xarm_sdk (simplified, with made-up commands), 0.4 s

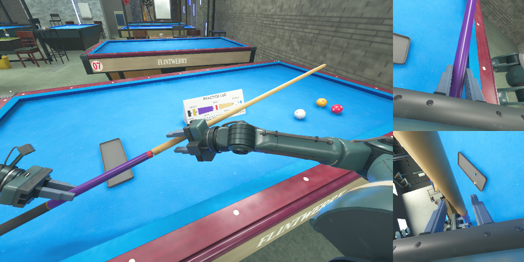R 492 -133 231, 71 58 -40, -31 -26 -92, 46. L 499 172 147, -27 -82 -51, -94 9 34, 23. Base. Head -24 36. Camera 110 -35 556, 74 -33 -59, -41 -91 0
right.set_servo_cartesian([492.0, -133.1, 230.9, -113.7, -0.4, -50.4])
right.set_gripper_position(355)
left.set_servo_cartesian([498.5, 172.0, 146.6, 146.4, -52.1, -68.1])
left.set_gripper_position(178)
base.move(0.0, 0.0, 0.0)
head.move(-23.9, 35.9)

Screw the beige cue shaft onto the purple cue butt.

right.set_servo_cartesian([492.0, -133.7, 229.6, -102.1, -10.6, -46.9])
right.set_gripper_position(11)
left.set_servo_cartesian([499.7, 171.3, 146.9, 128.3, -45.6, -58.0])
left.set_gripper_position(4)
